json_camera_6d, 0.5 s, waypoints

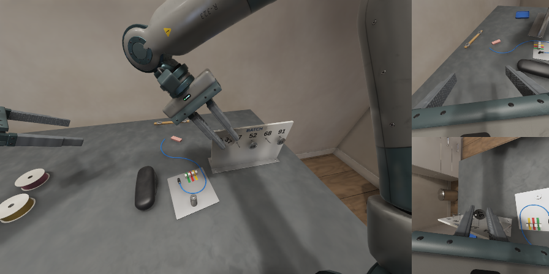R 57 7 362, 63 66 40, -78 53 34, 31. L -428 -18 434, 48 10 87, 75 46 -47, 128. Camera 441, 0 -78 -63
{"right": {"position": [0.057, 0.007, 0.362], "rotation": [-0.014, 0.530, -0.848, -0.778, 0.527, 0.343], "gripper": 0.031}, "left": {"position": [-0.428, -0.018, 0.434], "rotation": [0.443, -0.884, -0.149, 0.755, 0.457, -0.471], "gripper": 0.128}}

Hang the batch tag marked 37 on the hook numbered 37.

{"right": {"position": [0.135, 0.032, 0.372], "rotation": [0.578, 0.511, -0.636, -0.573, 0.809, 0.128], "gripper": 0.026}, "left": {"position": [-0.429, -0.017, 0.434], "rotation": [0.444, -0.884, -0.149, 0.755, 0.458, -0.469], "gripper": 0.128}}
